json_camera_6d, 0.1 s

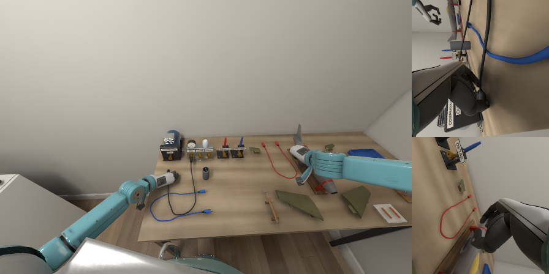R 407 108 601, 48 51 72, -22 -72 66, 8, tips 18 31 106, 18 64 107, 6 43 74. L -191 197 713, -12 0 99, -98 19 -12, 6, tips 17 -32 106, 18 -61 108, 7 -44 74. Base. Head 12 44. Camera 639, 0 -72 -70
{"right": {"position": [0.407, 0.108, 0.601], "rotation": [-0.849, 0.476, 0.229, -0.225, -0.718, 0.658], "gripper": 0.008, "thumb": [0.018, 0.031, 0.106], "index": [0.018, 0.064, 0.107], "middle": [0.006, 0.043, 0.074]}, "left": {"position": [-0.191, 0.197, 0.713], "rotation": [0.184, 0.983, 0.023, -0.976, 0.185, -0.116], "gripper": 0.006, "thumb": [0.017, -0.032, 0.106], "index": [0.018, -0.061, 0.108], "middle": [0.007, -0.044, 0.074]}, "base": [0.000, 0.000, 0.000], "head": [0.210, 0.769]}

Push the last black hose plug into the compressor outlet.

{"right": {"position": [0.407, 0.109, 0.601], "rotation": [-0.849, 0.476, 0.229, -0.225, -0.718, 0.659], "gripper": 0.008, "thumb": [0.018, 0.030, 0.106], "index": [0.017, 0.064, 0.108], "middle": [0.006, 0.043, 0.075]}, "left": {"position": [-0.191, 0.198, 0.714], "rotation": [0.184, 0.983, 0.021, -0.976, 0.185, -0.116], "gripper": 0.001, "thumb": [0.017, -0.035, 0.106], "index": [0.019, -0.056, 0.108], "middle": [0.006, -0.044, 0.075]}, "base": [0.000, 0.000, 0.000], "head": [0.210, 0.769]}
